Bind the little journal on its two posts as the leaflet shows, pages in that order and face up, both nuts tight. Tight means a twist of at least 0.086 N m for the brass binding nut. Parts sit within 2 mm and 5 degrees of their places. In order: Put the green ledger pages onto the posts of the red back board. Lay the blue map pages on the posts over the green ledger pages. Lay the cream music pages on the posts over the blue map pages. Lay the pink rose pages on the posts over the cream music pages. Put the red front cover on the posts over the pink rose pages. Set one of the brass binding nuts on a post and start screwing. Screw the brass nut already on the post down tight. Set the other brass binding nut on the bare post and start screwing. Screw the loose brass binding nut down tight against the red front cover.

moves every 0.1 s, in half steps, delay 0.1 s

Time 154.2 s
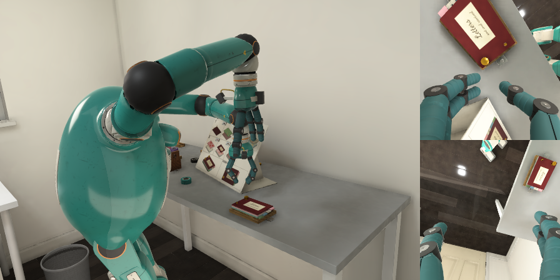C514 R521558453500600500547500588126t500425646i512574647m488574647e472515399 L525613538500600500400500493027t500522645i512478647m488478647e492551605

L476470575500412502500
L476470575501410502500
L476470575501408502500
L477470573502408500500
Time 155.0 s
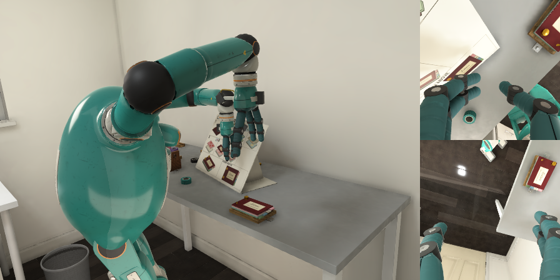C514 R521558453500600500547500588126t500425646i512574647m488574647e472515399 L514599570500600499481499402027t500522645i512478647m488478647e477545635

L476470575502408500500
L476470575501408502500
L477470573501410502500
L479470573502410500500
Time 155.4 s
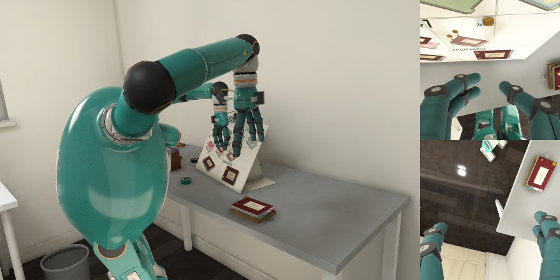C514 R521558453500600500547500588126t500425646i512574647m488574647e472515399 L509592586500600500548500412027t500522645i512478647m488478647e466540647

L477468573500408500500
L476468575500408502500
L476470575501410502500
L478470575502408500500e436466526
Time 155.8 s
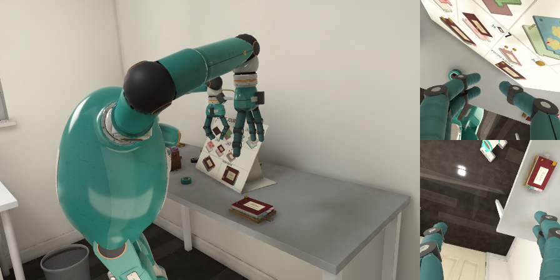C514 R521558453500600500547500588126t500425646i512574647m488574647e472515399 L504585602500600499592500462027t500522645i512478647m488478647e452535655

L477470573502410500500
L477468573502410500500
L479468573502410500500
L478468575501408502500
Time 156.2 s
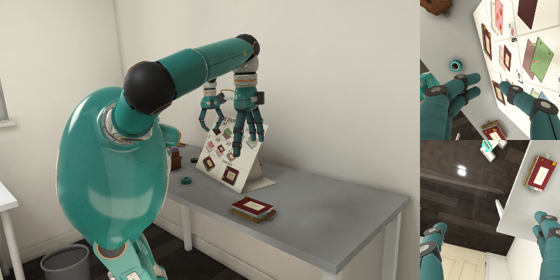C514 R521558453500600500547500588126t500425646i512574647m488574647e472515399 L499578618500600500596500529027t500522645i512478647m488478647e438528661

L476470575501410502500
L477470573502410500500
L477468573502410500500
L477468573502410500500
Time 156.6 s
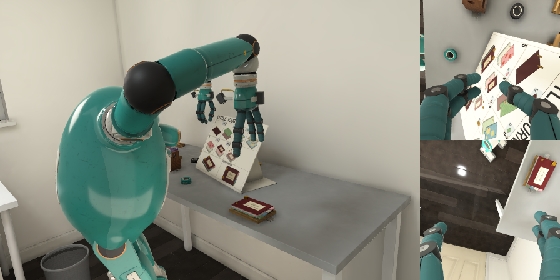C514 R521558453500600500547500588126t500425646i512574647m488574647e472515399 L494571634499600500556500583027t500522645i512478647m488478647e426524663

L478470575502410500500
L478470575502408500500
L477470573502410500500
L478470569502412500500
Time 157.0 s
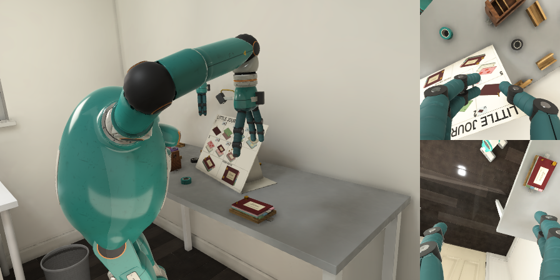C514 R521558453500600500547500588126t500425646i512574647m488574647e472515399 L489564650499600499490500600027t500522645i512478647m488478647e417521663

L481472561502412500500
L487480548502420500500
L489486537502434500500
L493490523502452500500
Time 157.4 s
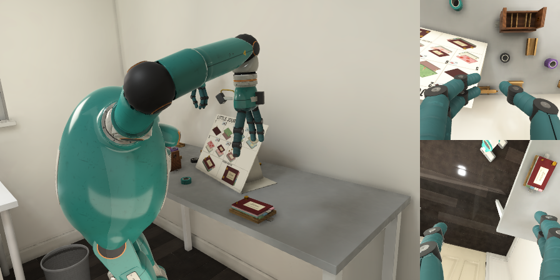C514 R521558453500600500547500588126t500425646i512574647m488574647e472515399 L485558664499600499432500574027t500522645i512478647m488478647e413519662

L495494511502472500500
L499498504
hold
hold
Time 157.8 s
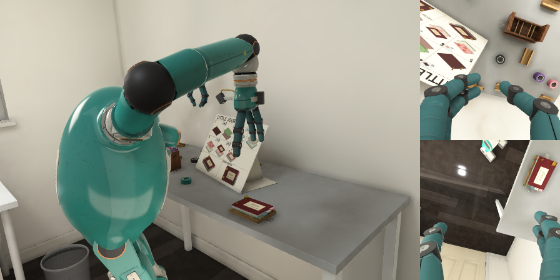C514 R521558453500600500547500588126t500425646i512574647m488574647e472515399 L483557667499600500417500556027t500522645i512478647m488478647e412519662

B500500499
B499501494
B498502485
B496503473
B494503462
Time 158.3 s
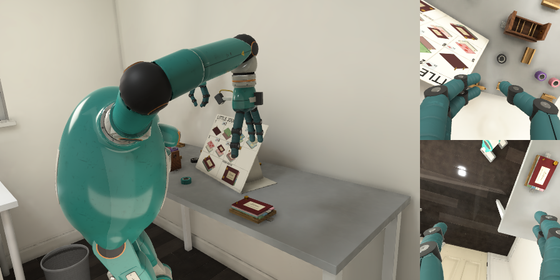C514 R519558451500600500549500587126t500425646i512574647m488574647e469515398 L486557666499600500418499558027t500522645i512478647m488478647e415519663

B493504452
B492505443
B491506436
B490507429
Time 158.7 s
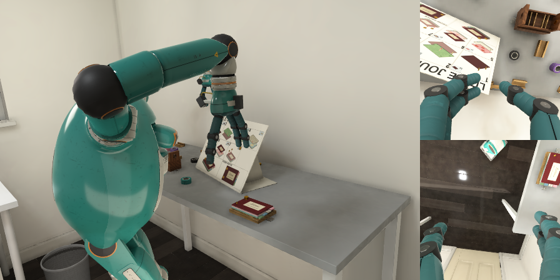C514 R505558439500600500560500580126t500425646i512574647m488574647e448515394 L501557656499600500427499569027t500522645i512478647m488478647e430519663

B490508426
B489508422
B489508422
B489508422
